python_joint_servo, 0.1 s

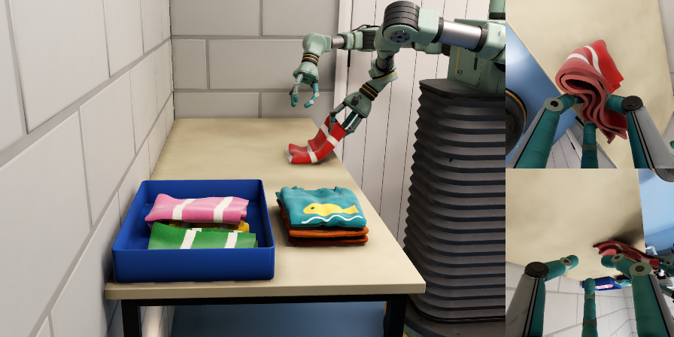R joints 86 56 -88 91 -95 67 77, 592 -255 150, 30 49 -82, -47 82 32, 40, tips 0 -28 147, 24 14 147, -24 14 147. L joints 105 -2 -124 112 -149 83 103, 505 -42 89, 60 0 -80, 80 0 60, 11, tips 0 16 147, 10 -6 147, -10 -6 146. Torso joints 324. Base. Camera 928 1574 506, -9 -95 -31, -100 9 1
right.servo_j([1.499, 0.975, -1.531, 1.580, -1.654, 1.165, 1.338])
right.gripper.move(0.040)
right.move_thumb(0.000, -0.028, 0.147)
right.move_index(0.024, 0.014, 0.147)
right.move_middle(-0.024, 0.014, 0.147)
left.servo_j([1.838, -0.031, -2.172, 1.947, -2.597, 1.445, 1.796])
left.gripper.move(0.011)
left.move_thumb(0.000, 0.016, 0.147)
left.move_index(0.010, -0.006, 0.147)
left.move_middle(-0.010, -0.006, 0.146)
torso.move(0.324)
base.move(0.000, 0.000, 0.000)

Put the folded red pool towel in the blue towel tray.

right.move_middle(-0.023, 0.013, 0.147)
left.servo_j([1.890, 0.007, -2.121, 1.902, -2.482, 1.405, 1.684])
left.gripper.move(0.000)
left.move_thumb(0.000, -0.002, 0.137)
left.move_index(-0.011, 0.006, 0.132)
left.move_middle(0.012, 0.007, 0.132)
